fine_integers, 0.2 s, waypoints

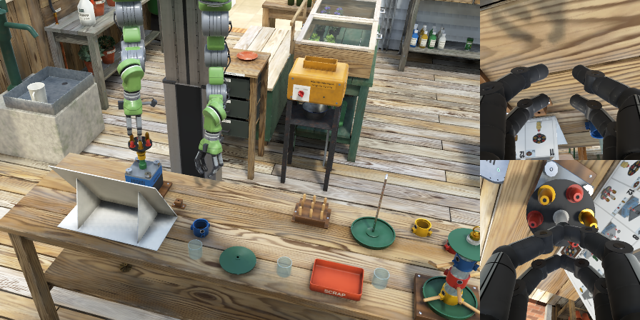R 523 12 299, 4 -5 -100, 86 50 1, 0, tips 19 -1 143, 18 8 144, -18 4 145, -18 -4 145. L 435 278 102, 22 -6 -97, 25 97 0, 24, tips 18 20 147, 18 -20 146, -18 -20 146, -18 20 147. Base. Camera 1894 823 1270, -78 -22 -58, -28 96 1
52291,1210,29870,15367,26701,-401,0,1886,-51,14327,1842,777,14395,-1842,433,14512,-1842,-423,14487,43515,27753,10243,3741,28861,-436,2396,1836,1994,14651,1842,-2002,14629,-1842,-1973,14638,-1842,1980,14655,0,0,0

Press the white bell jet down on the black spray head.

52355,948,28712,15413,26637,-680,0,1788,3434,11538,1842,-4330,9764,-1842,-4363,9727,-1842,4361,9710,43918,27770,10081,3744,28899,-441,2383,1836,2002,14650,1842,-2011,14624,-1842,-1952,14667,-1842,1943,14668,23,9,-2
